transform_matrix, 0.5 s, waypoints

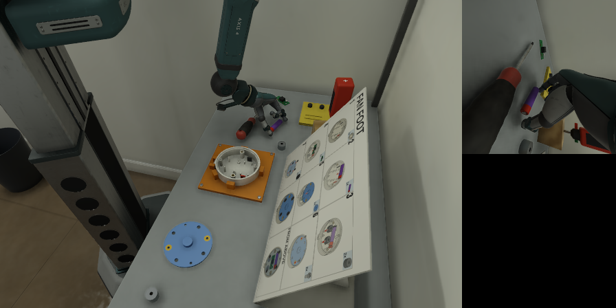R 513 -21 21, 38 -48 -79, 78 62 1, 48, tips 15 4 125, 16 90 125, 6 43 74. Base. Camera 248 -704 632, 11 69 -71, 98 -21 -5
matrix: -0.489 0.783 0.385 0.513 0.621 0.622 -0.477 -0.021 -0.613 0.006 -0.790 0.021; gripper: 0.048; thumb: 0.015 0.004 0.125; index: 0.016 0.090 0.125; middle: 0.006 0.043 0.074
base: 0.000 0.000 0.000

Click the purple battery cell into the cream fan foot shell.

matrix: -0.056 0.959 0.279 0.512 0.985 0.099 -0.143 -0.021 -0.164 0.267 -0.950 0.039; gripper: 0.022; thumb: 0.015 0.021 0.125; index: 0.016 0.068 0.125; middle: 0.006 0.043 0.075
base: 0.000 0.000 -0.001
